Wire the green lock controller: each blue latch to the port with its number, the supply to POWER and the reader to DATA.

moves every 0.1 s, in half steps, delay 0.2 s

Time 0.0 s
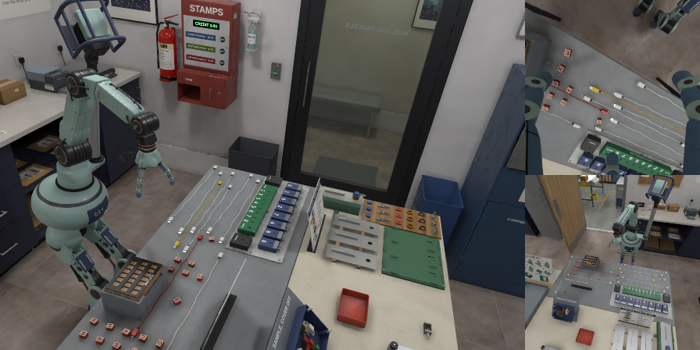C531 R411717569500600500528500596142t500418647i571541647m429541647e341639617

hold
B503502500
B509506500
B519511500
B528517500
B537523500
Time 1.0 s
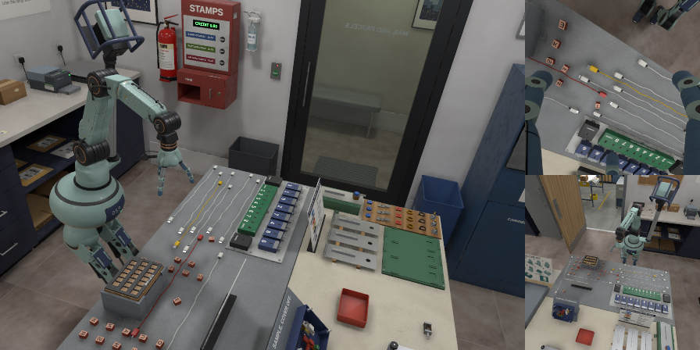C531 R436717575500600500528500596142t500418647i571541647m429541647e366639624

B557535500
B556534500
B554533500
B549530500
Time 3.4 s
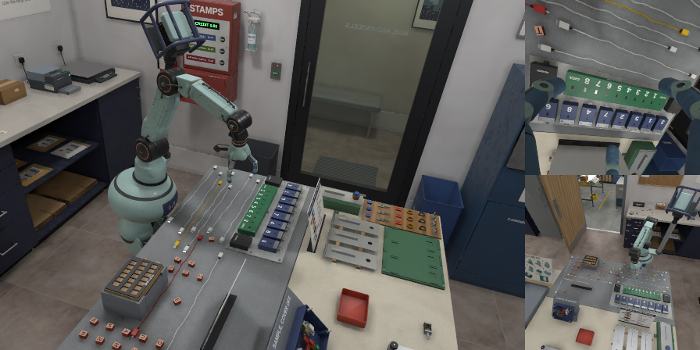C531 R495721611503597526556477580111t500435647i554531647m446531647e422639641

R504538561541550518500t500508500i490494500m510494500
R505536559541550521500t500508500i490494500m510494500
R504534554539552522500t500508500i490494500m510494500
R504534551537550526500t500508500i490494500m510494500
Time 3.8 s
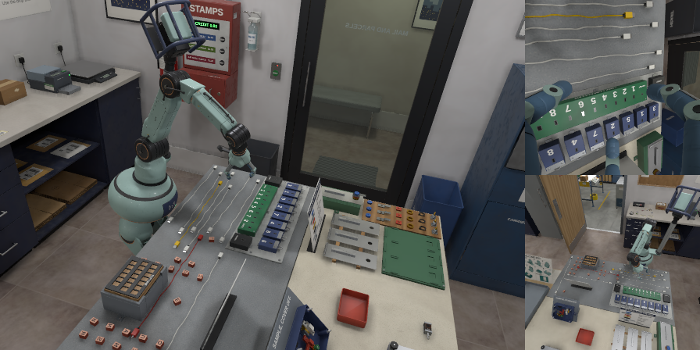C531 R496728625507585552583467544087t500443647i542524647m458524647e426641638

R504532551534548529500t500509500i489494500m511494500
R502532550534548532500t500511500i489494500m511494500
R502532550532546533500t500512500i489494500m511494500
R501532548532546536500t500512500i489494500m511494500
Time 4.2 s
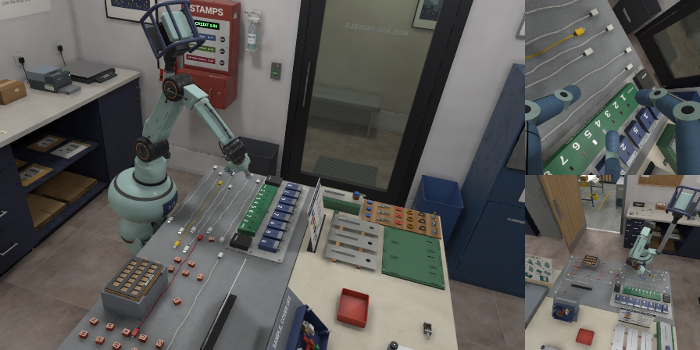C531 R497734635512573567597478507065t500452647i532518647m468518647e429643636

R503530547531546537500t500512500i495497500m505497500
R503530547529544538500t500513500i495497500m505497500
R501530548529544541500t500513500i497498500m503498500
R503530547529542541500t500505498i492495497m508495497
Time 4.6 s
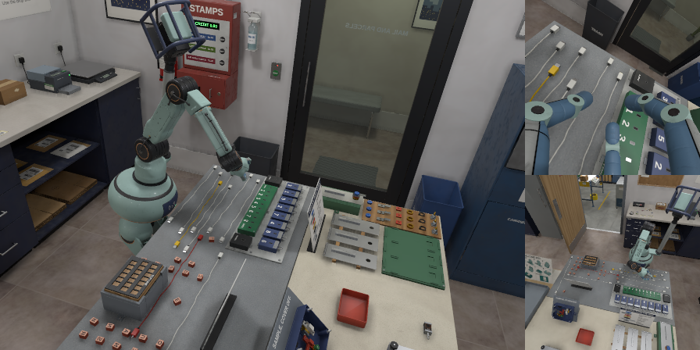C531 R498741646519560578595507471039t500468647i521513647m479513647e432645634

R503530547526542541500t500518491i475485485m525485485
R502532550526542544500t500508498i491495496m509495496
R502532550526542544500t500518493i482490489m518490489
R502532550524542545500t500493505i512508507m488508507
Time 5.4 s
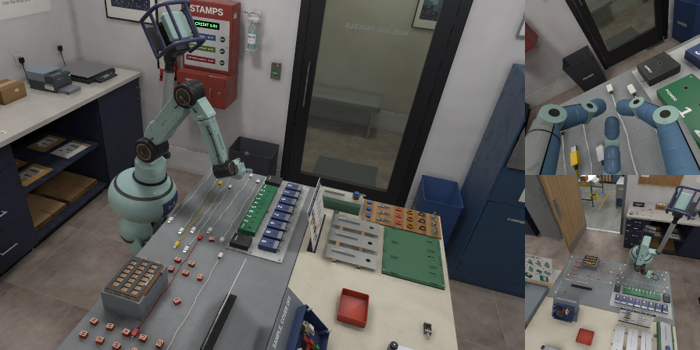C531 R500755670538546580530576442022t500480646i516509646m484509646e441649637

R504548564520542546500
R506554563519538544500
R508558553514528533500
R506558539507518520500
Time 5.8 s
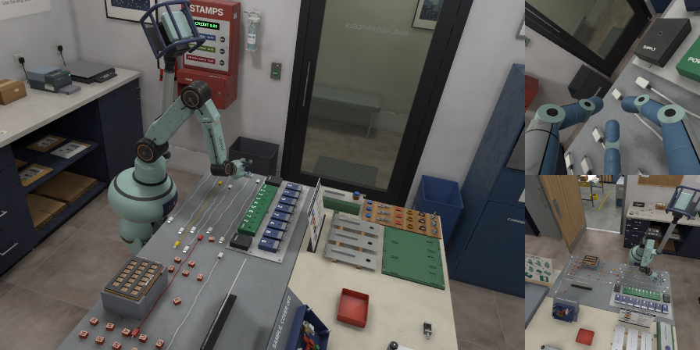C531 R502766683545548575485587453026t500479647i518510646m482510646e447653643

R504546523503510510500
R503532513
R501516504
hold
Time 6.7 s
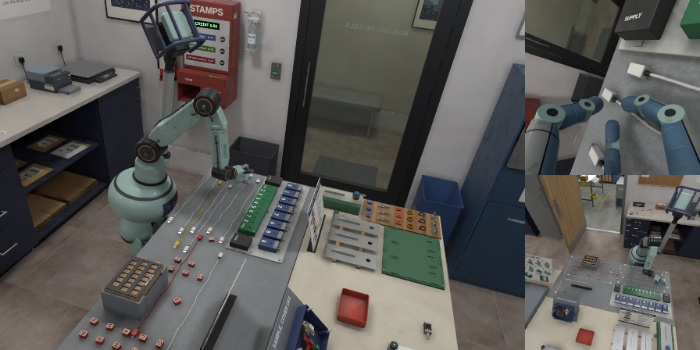C531 R503777690547550573473587458026t500479647i518510646m482510646e456660646

R518506540500502500500
R518510537
R513514528
R508516519t500505500i495497500m505498500
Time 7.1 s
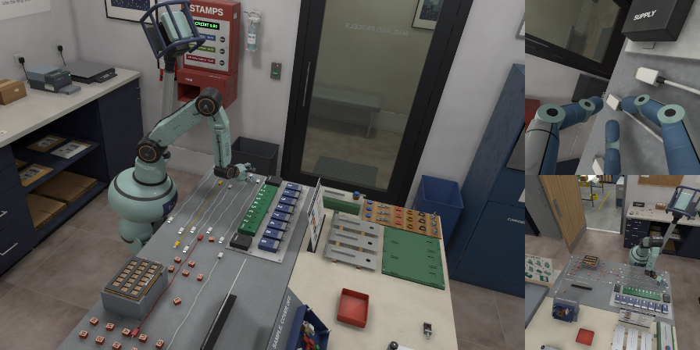C531 R506778697547550573472587458026t500479647i518510646m482510646e459662651

R505514509i492495500m508495500
R503512503t500505500i496498500m504498500
R500510500t500505500i500501500m500501500
R500508500t500505500
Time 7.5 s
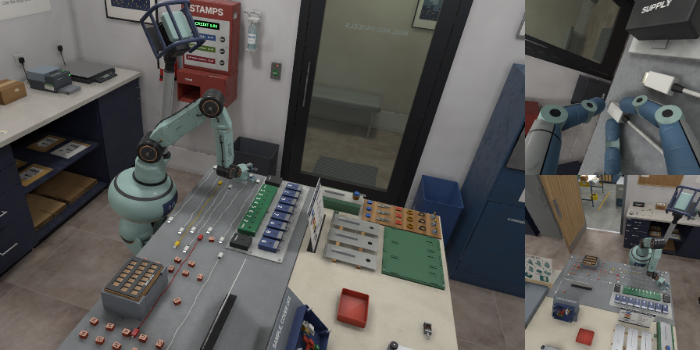C531 R508781700547550573473587458017t500483647i515507647m485507647e461665653

R500506500t500502499i494499498m507498498
R500506500t500508495i484494493m516493493
R501506502t500515490i475489484m525488484
R501502502t500519488i470487478m530487478
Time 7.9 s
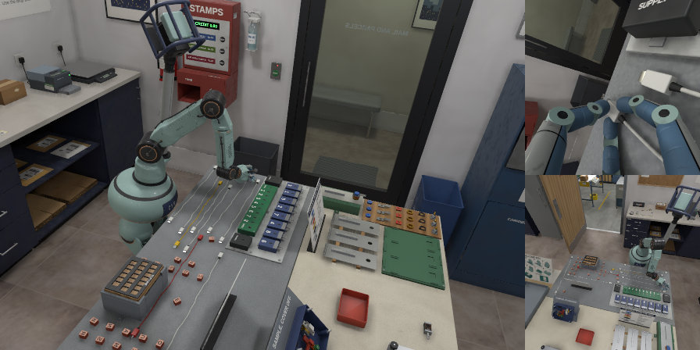C531 R508782700548550573473587458012t500488646i514505646m486505646e462665653

R500492500t500514491m530488478
R500480500t500512492i471489479m530489478
R500468500
R498462501
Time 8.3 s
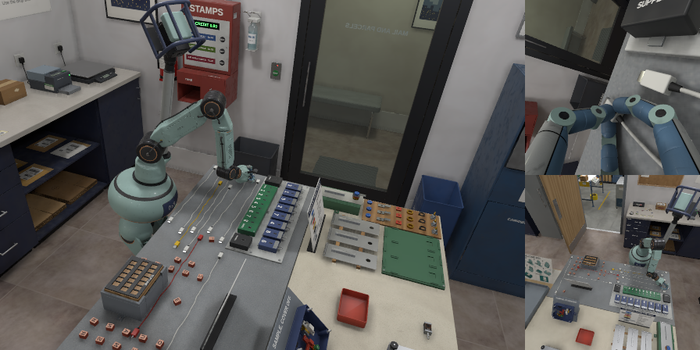C531 R508781700547550572472587458005t500495642i513502645m487502645e461664653

R500458500t500511493
R500460500i470489479m531489478
R500476500
hold
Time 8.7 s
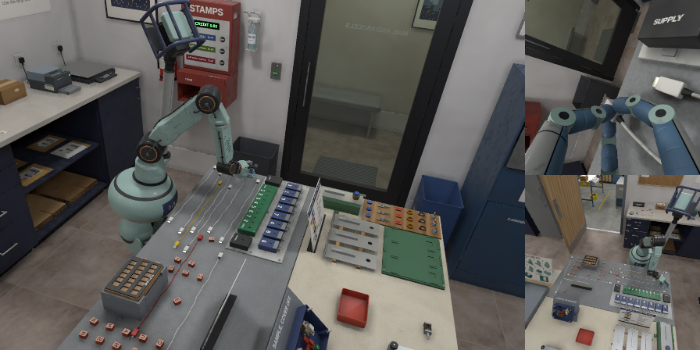C531 R508773700548550572472587458005t500495642i513502645m487502645e454657653

hold
R502486499498500501500
R502470496496500501500
R507458481482498507500
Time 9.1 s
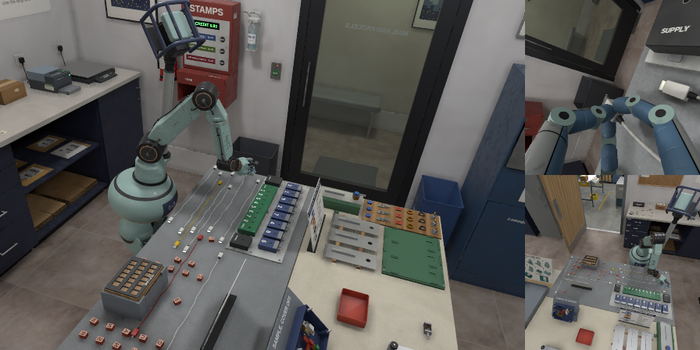C531 R508771700547550572472587458005t500495642i512502645m487502645e452655653

R516452463469496513500i470490479m531490478
R523462450462496516500
R526478444460496518500
R527490449459496516500
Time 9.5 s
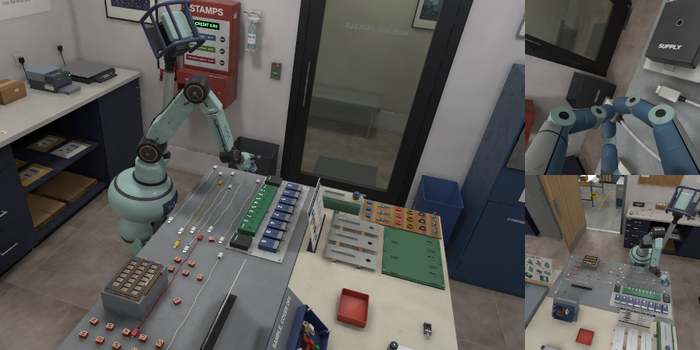C531 R510762695542564564468577445005t500495642i512502645m487502645e439646653

R524496454460496515500
R521496459463496515500i469491478m532491477
R519498461463496515500
R519498461462496516500
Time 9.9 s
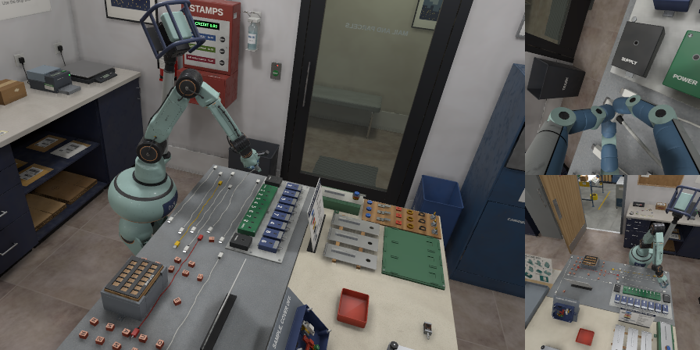C531 R515760683532584544462554425005t500495642i512502645m487502645e436644654

R521498459460496518500t500510494
R523496452454496520500
R525496445447496521500
R528494440443494522500
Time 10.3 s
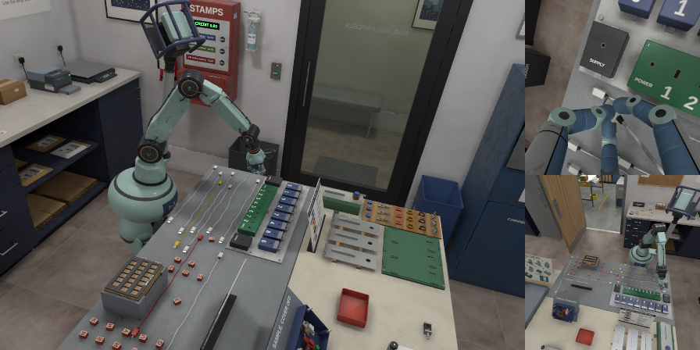C531 R519760674519596519460525412005t500495642i512502645m487502645e440646656

R532492435441494523500m533491477
R535492427442496524500
R535500427444496523500
R523526447459496516500t500509494m533491476
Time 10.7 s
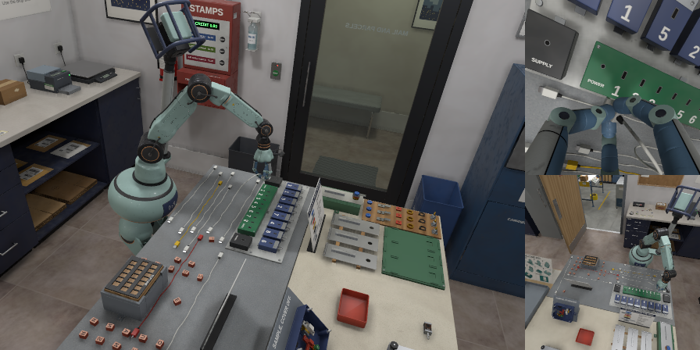C531 R525758659503598478463481409005t500495642i512502645m487502645e451655661

R510548474473496512500
R501546492487498506500i468491477
R499532498t500509495
R499514498
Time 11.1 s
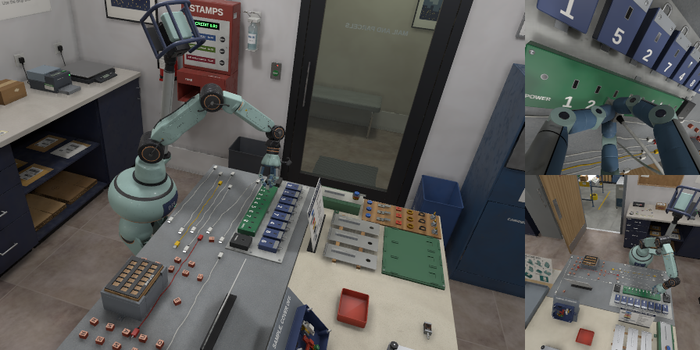C531 R530764648493588454469454417005t500495642i512502645m487502645e461664664

hold
hold
hold
Rt500508495
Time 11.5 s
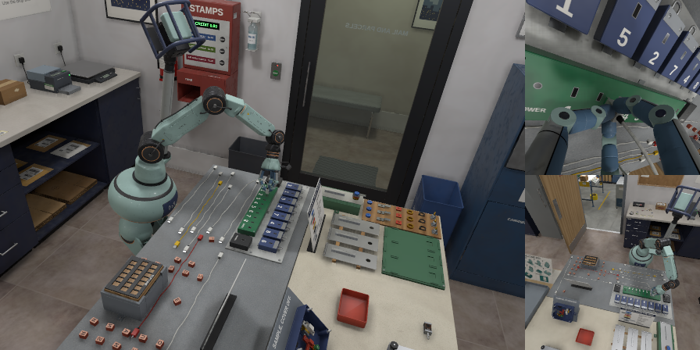C531 R530766648493588453469454417005t500495642i512502645m487502645e462665664

hold
hold
R498504501
R498508504
R497508505500500503500
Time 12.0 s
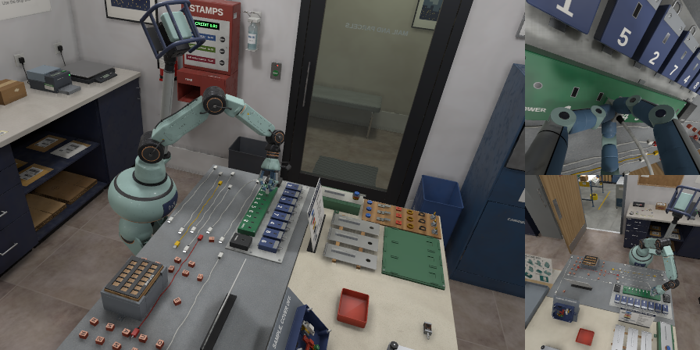C531 R530767648493588453469454417005t500494642i512502645m487502645e462665664

R498508504
R500508503t500508496
R501508502t500507496m534492476
R500508500
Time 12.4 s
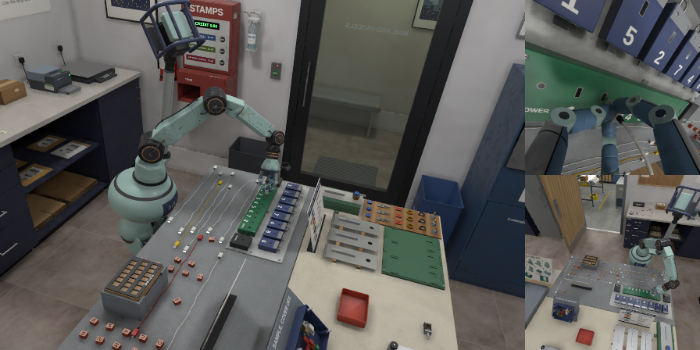C531 R529768649492588453470453417005t500494642i512502645m487502645e462666665

R500508500
R500508500498500501500i468492478m533492476
R500510500494498502500
R500512500494500502500
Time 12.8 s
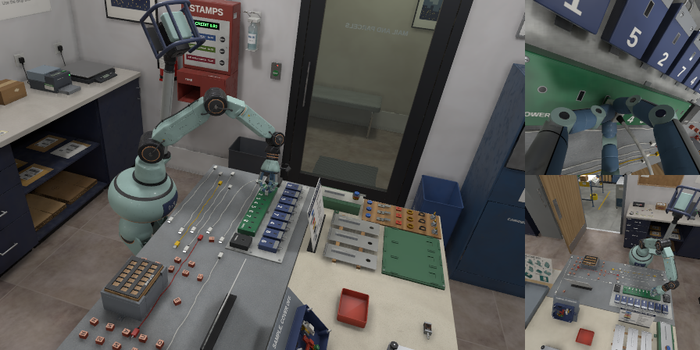C531 R529770649492588453469453417005t500495642i512502645m487503645e463667665

R500514500494500502500i468492477
R499516498t500506497
R499516498
hold
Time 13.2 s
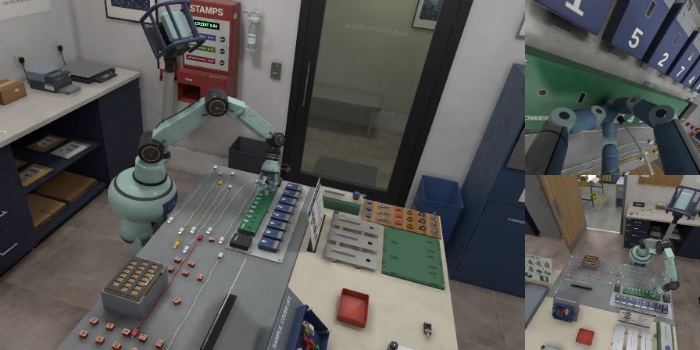C531 R529771650491586449471449419005t500495642i512503645m487503645e464669667

R500514497
Rt500505498
Rt500504498
R497512497t500503498i469492479m532491477
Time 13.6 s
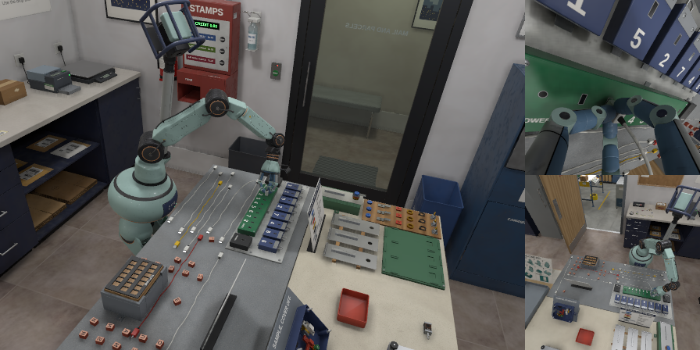C531 R529771650491586449471449419004t500496641i512503644m487504645e465669667

R499506498t500501499i470493481m531492479
R500500500500500500500t500501500i479492487m522491486
R500500500t500501500i491498497m509498497
R500500500t500500499i500501500m500501500
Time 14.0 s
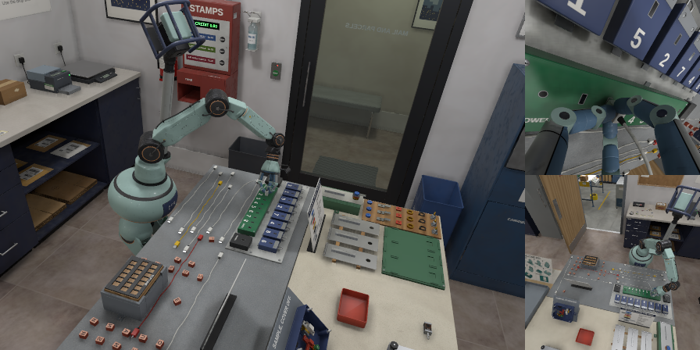C531 R529771650491586449471449419005t500495642i512503645m487504645e464669667

Rt500498499i502503500m498503500
Rt500496500i504503500m497503500
Rt500489503i505506500m496506500
Rt500489504i505506501m496506500
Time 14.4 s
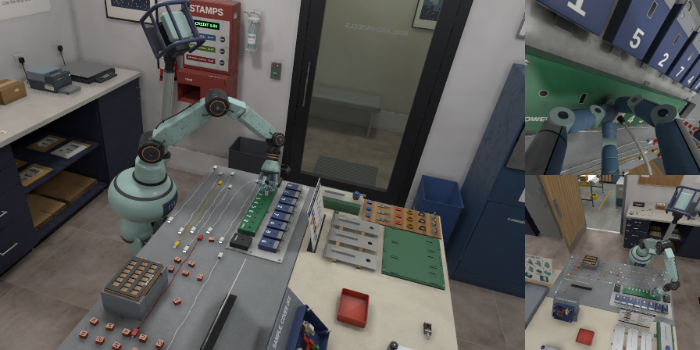C531 R529771650491586449471449419010t500493642i515504645m485505646e464669667

Rt500491503i502504501m498504500
R500500500504500499500t500495502m499502501
R500492497520500496500t500497501
R499484493537498495500
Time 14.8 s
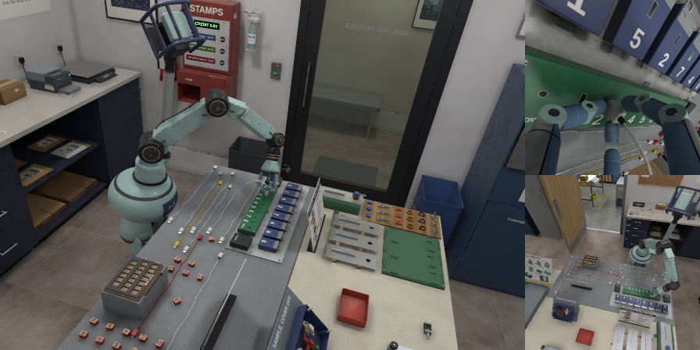C531 R529771650492586449471449419025t500481645i519510646m481510646e464668666

R497482490546498493500
R497482490549498493500
R498482491549498493500
R501484492545498494500t500504501i496499501m505497500
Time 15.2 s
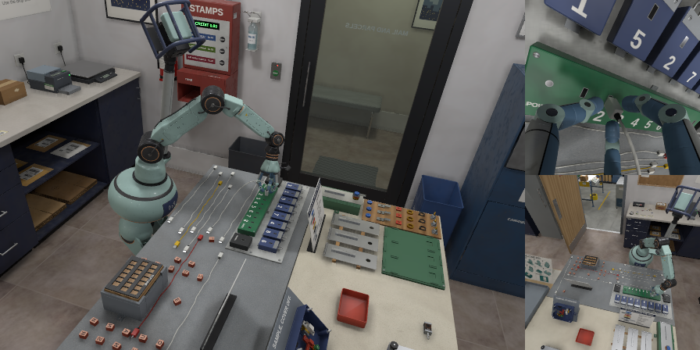C531 R529768649496597474470474408027t500479646i519510646m481511647e458661657

R501490494527500495500
Rt500505500i496498500m505497500
Rt500506500i495497500m505497500
Rt500506500i495497500m505497500
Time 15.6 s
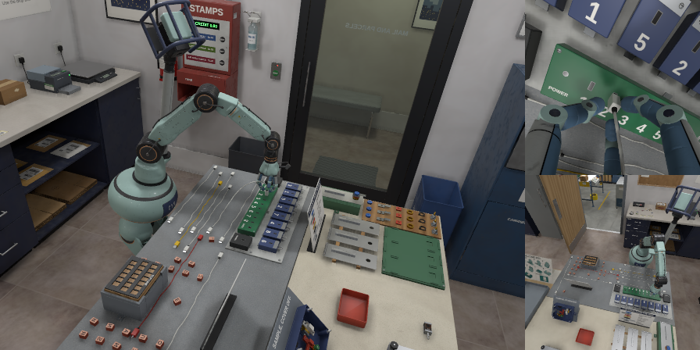C531 R529765649500600500470500405020t500483647i516510647m485509647e455658652

Rt500505500i495497500m505497500
Rt500502499i497498499m503498499
Rt500508496i490494494m510494494
R500502500t500501500i498499500m501500500
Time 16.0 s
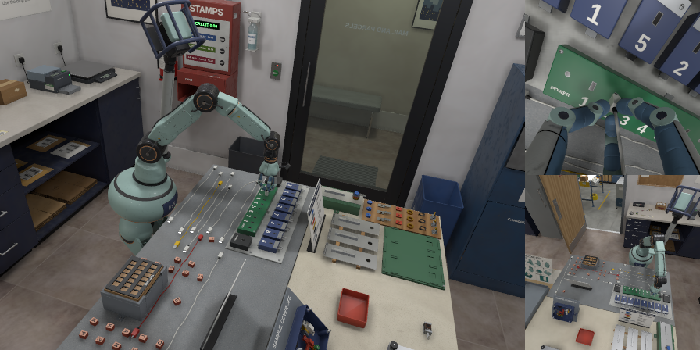C531 R529765649500600500470500405008t500489647i511506647m490506647e455658652

R500508500
R500514500
R500518500
R500524500
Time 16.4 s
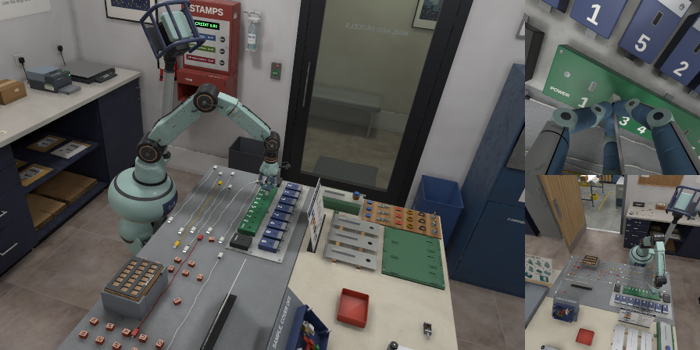C531 R529766649500600500470500405004t500491646i509505647m491504646e455658652

R500528500m500502501
R500530500
R500528503i500501501
R500530503i500502502
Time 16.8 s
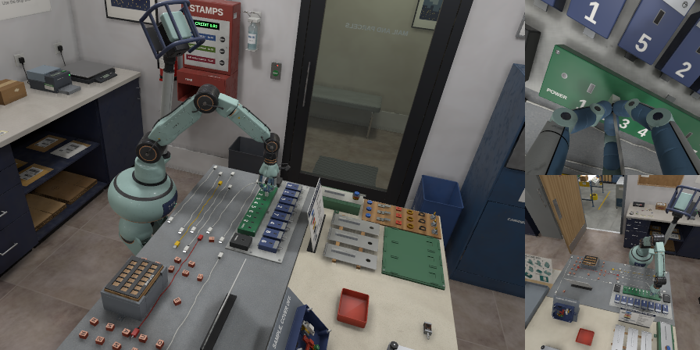C531 R529767648501600499470500405003t500490647i508504646m491504646e456659652

Rm501503502
hold
Rm501504503
Ri500503503
R501528502
R501514502
R500502500500500500500t500494500i506506502m495508503
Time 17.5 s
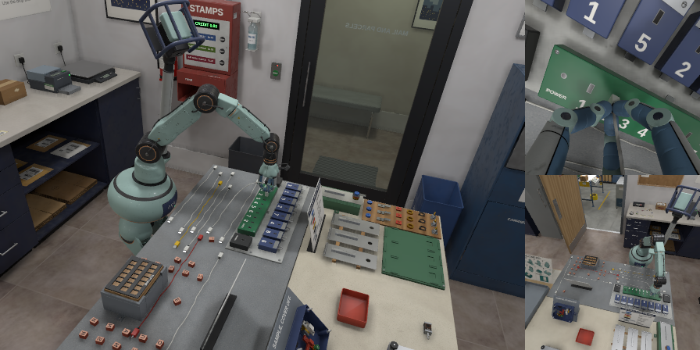C531 R529767648501600499470499405003t500490647i509504646m491504646e456659652

R500500500t500489500i512510502m489511502
Ri513510501m488511501
Rt500494500i507503499m490507500
Ri501499499m497499499
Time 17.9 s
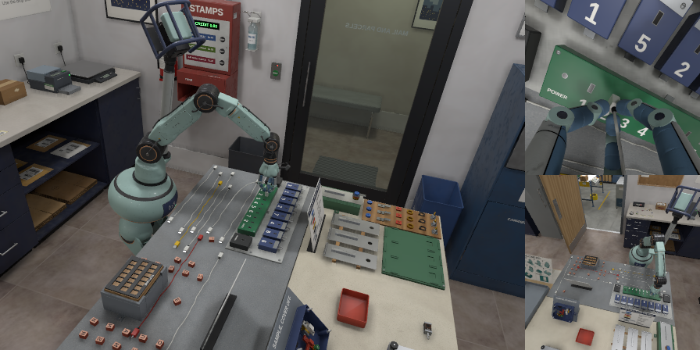C531 R529767649501600499470499405020t500483647i515511648m486511648e455658652

Ri499497499m501496499
R500496500m502496499
R500482500i499499499
R499464498501498502500
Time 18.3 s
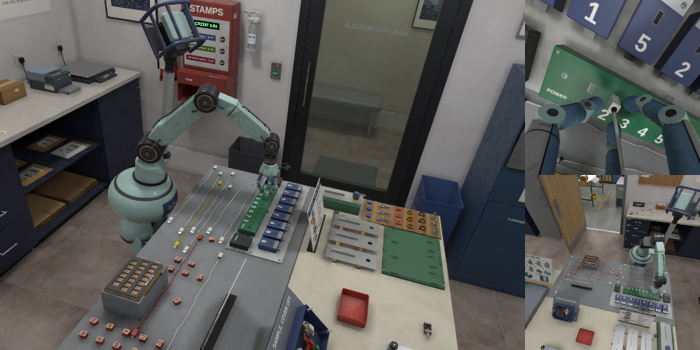C531 R529767649501600499470499405028t500479647i519511647m480512647e455658652

R497440497502488506500
R495422494503474513500
R481434480506460523500
R463464465509450529500
